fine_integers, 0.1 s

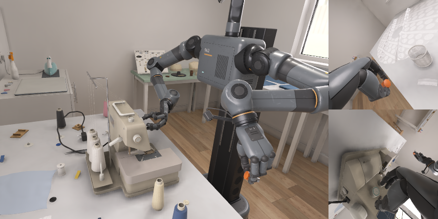R 475 -11 887, 99 0 -13, -3 98 -21, 42, tips 17 17 123, 26 76 125, 6 76 124, -13 40 67. L 408 499 949, -18 10 -98, -30 -95 -4, 9, tips 15 -25 124, 24 -57 124, 6 -46 63, -14 -43 56. Base. Camera 850 768 1312, -47 -79 -38, -87 49 6
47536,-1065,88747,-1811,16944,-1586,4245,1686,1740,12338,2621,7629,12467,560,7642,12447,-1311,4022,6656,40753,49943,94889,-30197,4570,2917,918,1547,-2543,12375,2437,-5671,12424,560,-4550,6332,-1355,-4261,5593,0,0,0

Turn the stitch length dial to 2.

46609,-3762,89491,-4055,14732,-2204,4232,1699,1749,12339,2618,7645,12468,560,7703,12482,-1315,4021,6667,40740,49891,94943,-30193,4569,2910,0,1872,-3749,12094,2345,-4565,12008,560,-4503,6368,-1353,-4265,5585,-3,0,2
